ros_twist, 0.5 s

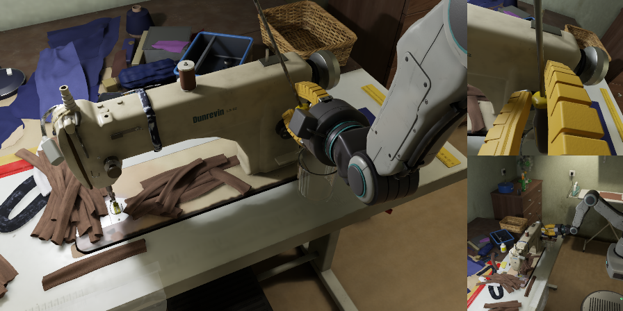R 658 -76 212, 95 -12 -29, 5 -85 53, 32. Camera 182 239 658, 65 -26 -71, -39 -92 -3

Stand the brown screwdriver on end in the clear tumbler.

twist: {linear: {x: 0.010, y: -0.019, z: -0.003}, angular: {x: 0.08, y: -0.05, z: -0.05}}
gripper: {position: 0.002}
